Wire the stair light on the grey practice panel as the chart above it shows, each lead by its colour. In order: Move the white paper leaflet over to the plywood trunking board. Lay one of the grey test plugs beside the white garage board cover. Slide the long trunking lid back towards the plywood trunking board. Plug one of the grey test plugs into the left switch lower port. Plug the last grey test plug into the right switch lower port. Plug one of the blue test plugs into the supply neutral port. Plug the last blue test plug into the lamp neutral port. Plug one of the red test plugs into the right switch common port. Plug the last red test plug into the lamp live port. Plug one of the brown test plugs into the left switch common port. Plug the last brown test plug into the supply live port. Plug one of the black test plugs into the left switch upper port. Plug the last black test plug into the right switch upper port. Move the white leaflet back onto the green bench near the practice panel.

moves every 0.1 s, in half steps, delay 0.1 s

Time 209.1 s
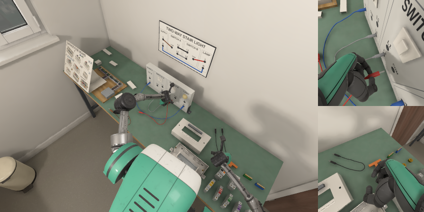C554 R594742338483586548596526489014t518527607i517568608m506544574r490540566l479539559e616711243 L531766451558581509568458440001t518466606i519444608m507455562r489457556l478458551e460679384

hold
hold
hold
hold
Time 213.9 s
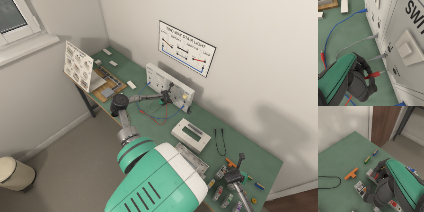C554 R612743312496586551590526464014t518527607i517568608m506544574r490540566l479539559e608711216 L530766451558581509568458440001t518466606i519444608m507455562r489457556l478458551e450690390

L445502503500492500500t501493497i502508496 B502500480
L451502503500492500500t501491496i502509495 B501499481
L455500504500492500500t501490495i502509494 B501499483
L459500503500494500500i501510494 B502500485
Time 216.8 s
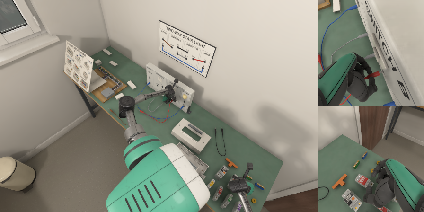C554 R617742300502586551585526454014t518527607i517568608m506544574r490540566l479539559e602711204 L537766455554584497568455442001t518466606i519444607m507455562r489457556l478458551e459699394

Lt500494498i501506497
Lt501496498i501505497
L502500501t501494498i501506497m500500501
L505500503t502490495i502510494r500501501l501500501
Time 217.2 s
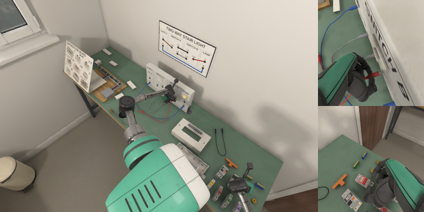C554 R616742300502586551585526454014t518527607i517568608m506544574r490540566l479539559e602711204 L537766456554584497568454442001t517466606i519444607m507455562r489457556l478458551e459698394

L508498508t502484491i503515490
L511498511t503480488i504518487
L511498511t504478486i505520485r500499499l500500499
L514498513502500499500t504477485i505522483
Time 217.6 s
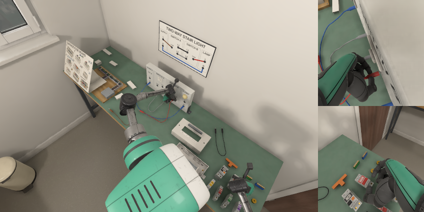C554 R616742300502586551585525454014t518527607i517568608m506544574r490540566l479539559e602711204 L538766457554584497568455442000t517465606i519444607m507455563r490458557l478458552e463692396

L514496513t505476484i506523482
L514496513
L514496513m500500499
hold
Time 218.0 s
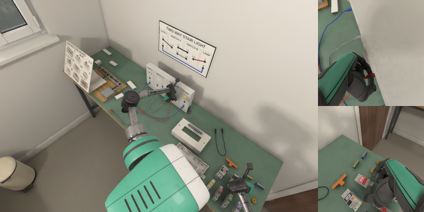C554 R616742300502586552585525454014t518527607i517568608m506544574r490540566l479539559e602711204 L539766458553584497568455442000t516464605i519444607m507455563r490457556l478458551e466688396

hold
hold
L504498505
L498498499
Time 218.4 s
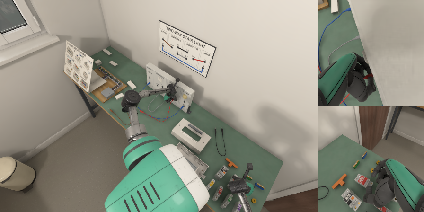C554 R616742300502586552585525454014t518527607i517568608m506544574r490540566l479539559e602711204 L539766458554584498568455442000t515464605i519444608m507455562r490457556l478458551e465689396

L497498497
L499498496t505476483
hold
L499498498
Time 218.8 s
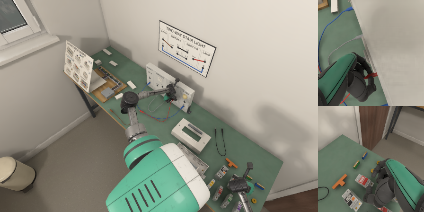C554 R617742301502586551585526454014t518527607i517568608m506544574r490540566l479539559e602711204 L539766458554584498568455442000t517464606i519444608m507455562r490457556l478458551e463691396

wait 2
Lt502487492i503513492
Lt499500500i500501500
Lt500501500i500499500
Lt500502500i500499500
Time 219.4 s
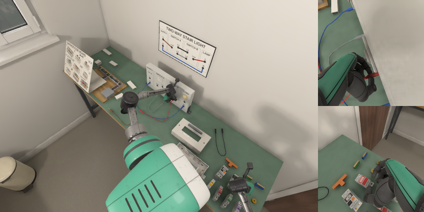C554 R617742301502586551585526454014t518527607i517568608m506544574r490540566l479539559e602711204 L539766458554584498568455442001t517465606i518443608m507455562r490457556l478458551e463691396

Lt500502499i500499499
Lt500503499i500498499
Lt500508501i499490499m500501504r500502503l500501503
Lt500507501i499490500m500502507r500503504
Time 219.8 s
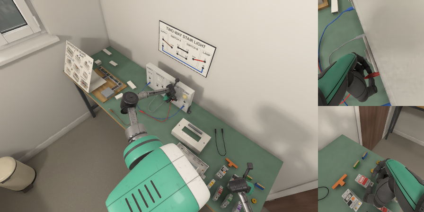C554 R617742300502586551585526454014t518527607i517568608m506544574r490540566l479539559e602711204 L539766457554584498568455442008t517470606i518439607m507455563r490458557l478459551e463692396

Lt500503500i499494500m500501508r500502507l501502506
Lm500500506l501501503
L491490496t500499500m500500505r500500504l500500503
L477472490l500500502e454590482
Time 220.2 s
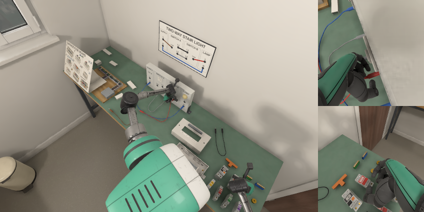C554 R617742300502586551585526454014t518527607i517568608m506544574r490540566l479539559e602711204 L538766457554584498568455442014t517473606i517433607m507457572r490460563l478460556e463692396

L465452478502506501500r500500502e445624467
L455434471509516504500r500500502e449610458
L453422465518526505500l501500501
L458416460524532506500
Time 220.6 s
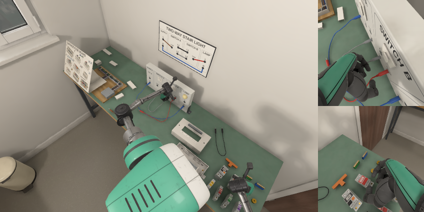C554 R616742301502586551585526454014t518527607i517568608m506544574r490540566l479539559e602711204 L530752452552585498562460432013t517473606i517433607m507457574r490460566l478460558e451716387

L463416456526536505500e460540459
L470420456528538505500l500501501e460530459
L471424456530540502500e466530458
L473424455529542500500
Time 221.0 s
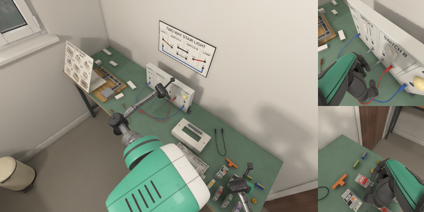C554 R617742300502586551585526454014t518527607i517568608m506544574r490540566l479539559e602711204 L523735442550587502541478411013t517473606i517433607m507457574r490460566l479461560e442725378

L473424455529542498500
L474424457528542495500
L474424457527540493500
L473424455526540491500
